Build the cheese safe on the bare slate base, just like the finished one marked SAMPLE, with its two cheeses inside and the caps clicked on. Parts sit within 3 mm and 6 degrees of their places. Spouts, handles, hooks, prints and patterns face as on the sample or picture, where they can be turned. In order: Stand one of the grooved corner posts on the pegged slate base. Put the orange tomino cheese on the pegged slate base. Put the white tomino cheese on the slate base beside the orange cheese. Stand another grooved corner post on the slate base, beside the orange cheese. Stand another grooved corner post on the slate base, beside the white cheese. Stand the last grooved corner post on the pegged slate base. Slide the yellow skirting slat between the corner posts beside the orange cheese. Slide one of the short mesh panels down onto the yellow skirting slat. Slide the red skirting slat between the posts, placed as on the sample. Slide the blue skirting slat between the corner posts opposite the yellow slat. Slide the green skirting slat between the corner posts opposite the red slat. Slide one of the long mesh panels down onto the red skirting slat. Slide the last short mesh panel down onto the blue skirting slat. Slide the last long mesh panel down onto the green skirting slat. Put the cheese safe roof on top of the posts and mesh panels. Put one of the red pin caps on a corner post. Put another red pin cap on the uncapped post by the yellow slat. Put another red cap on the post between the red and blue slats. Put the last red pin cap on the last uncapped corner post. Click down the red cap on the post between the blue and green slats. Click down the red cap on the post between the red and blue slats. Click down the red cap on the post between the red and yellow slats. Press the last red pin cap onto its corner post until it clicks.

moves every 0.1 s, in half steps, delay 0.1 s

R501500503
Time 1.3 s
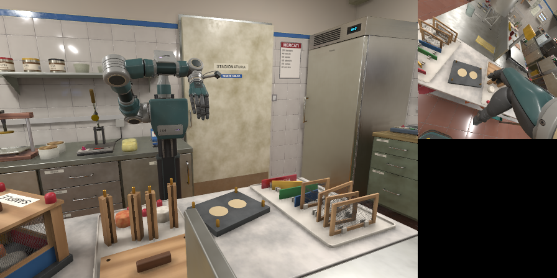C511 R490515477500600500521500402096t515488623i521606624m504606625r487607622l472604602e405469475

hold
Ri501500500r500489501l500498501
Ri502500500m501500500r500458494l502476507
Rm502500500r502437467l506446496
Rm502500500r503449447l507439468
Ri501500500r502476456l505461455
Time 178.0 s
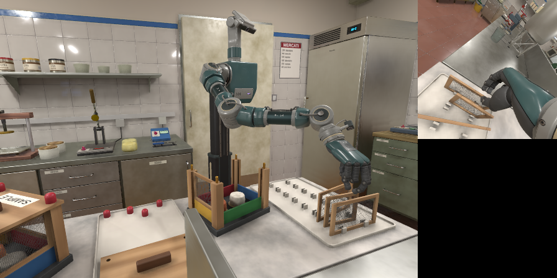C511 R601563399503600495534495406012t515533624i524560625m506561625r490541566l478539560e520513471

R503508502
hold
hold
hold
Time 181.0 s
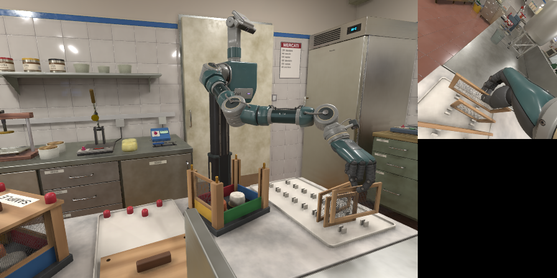C511 R603561399503600495534494406003t515538625i524556625m507555626r490541561l479540555e522511471

hold
R501498503
hold
R501494505
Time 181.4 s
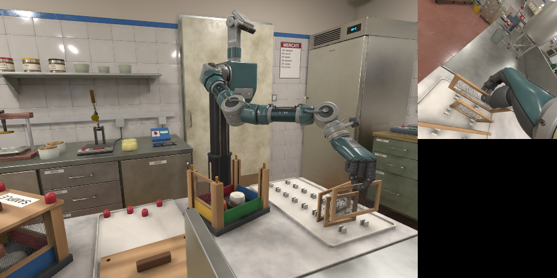C511 R603560399503600495534494406003t515538625i524556625m507555626r490541560l479540555e522511470

R500480504
R495462504
R486440508
R472426516
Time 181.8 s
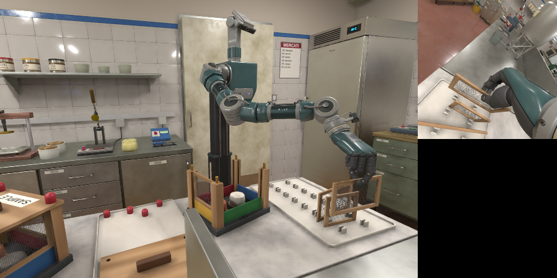C511 R602555399503600495534494406003t515538625i524556625m507555626r490541560l479540555e521510469

R452420522
R433424530
R419434533504498500500
R412444538508496502500e413488489
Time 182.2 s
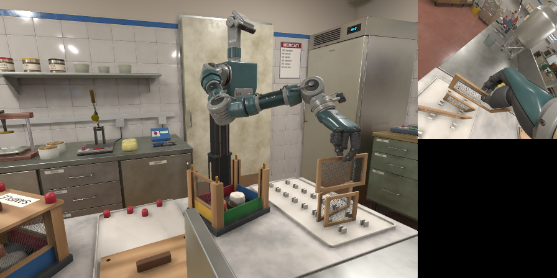C511 R590538403503600494534493406003t515538625i524556625m507555626r490541560l479540555e508509466

R409454538513490506500
R407462537521484508500
R405470538524482510500
R402474539524482510500
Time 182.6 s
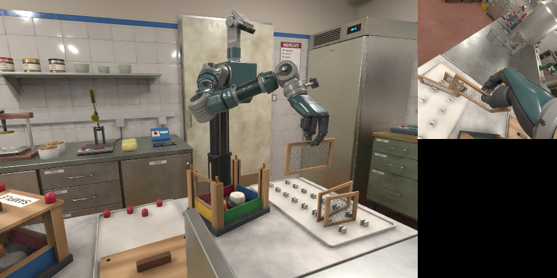C511 R570529411499600505542505409003t515538625i524556625m507555626r490541560l479540555e490506464

R402476539523482509500
R402478539523482509500
R401482540523480512500
R401484540521482512500
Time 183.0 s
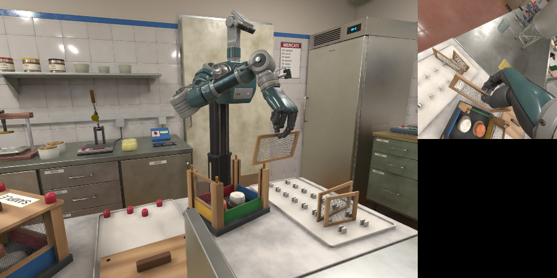C511 R548524419491598520552522418003t515538625i524556625m507555626r490541560l479540555e473502466

R401486540515488509500
R400486542509494505500e407464537
R397490543
R397496543
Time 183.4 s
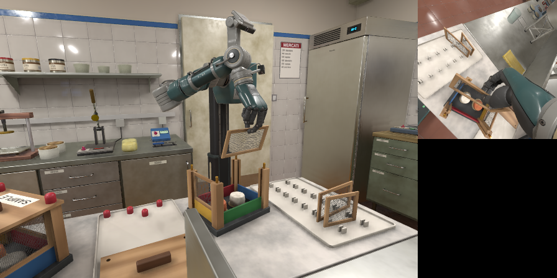C511 R526522428483595527557532424003t515538625i524556625m507555626r490541560l479540555e456495472

R409506538503500499500
R426516533
R454530521
R479538511
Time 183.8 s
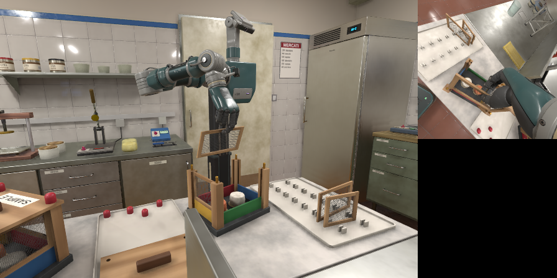C511 R507524435483595528557532425003t515538625i524556625m507555626r490541560l479540555e435481485

R495538504
R499528502
R500514504499500502500
R500504504
